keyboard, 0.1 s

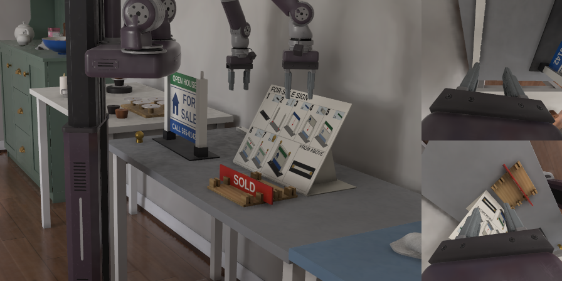R 252 297 1845, 1 100 0, -100 1 2, 51. L 117 396 2615, 0 100 -1, -94 -1 -33, 52. Base. Camera 602, 0 23 97, 100 -2 0

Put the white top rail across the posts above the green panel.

L> d15 f23
